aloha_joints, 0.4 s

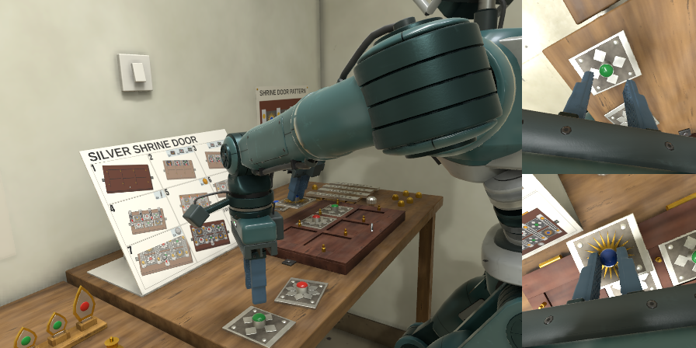R joints 91 12 -101 104 -111 84 -74, 438 10 93, 34 -7 -94, -19 -98 0, 20. L joints 77 105 -95 131 -99 75 -102, 257 417 67, 0 -1 -100, 78 -63 1, 38. Torso joints 348. Base. Camera -88 834 359, 60 -77 -21, -80 -60 -5
[1.352, 1.829, -1.652, 2.291, -1.720, 1.310, -1.777, 0.34, 1.593, 0.202, -1.766, 1.806, -1.941, 1.469, -1.290, 0.19, 0.348, 0.000, 0.000, 0.000]

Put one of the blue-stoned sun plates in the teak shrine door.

[1.352, 1.829, -1.651, 2.292, -1.721, 1.311, -1.775, 0.34, 1.564, -0.060, -1.752, 1.710, -1.931, 1.528, -1.157, 0.00, 0.348, 0.000, 0.000, 0.000]
